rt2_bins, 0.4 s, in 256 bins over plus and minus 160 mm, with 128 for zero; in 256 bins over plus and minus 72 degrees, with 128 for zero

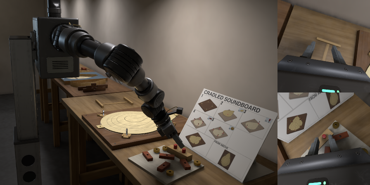R 489 -522 85, 58 -20 -79, -32 -95 0, 32. L 532 401 154, 60 8 -80, 13 -99 0, 56. Base. Camera -123 -1447 593, 39 88 -26, 92 -39 4

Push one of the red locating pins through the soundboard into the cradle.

0 138 124 113 128 128 128 182 128 128 128 128 128 128 126 128 128 128
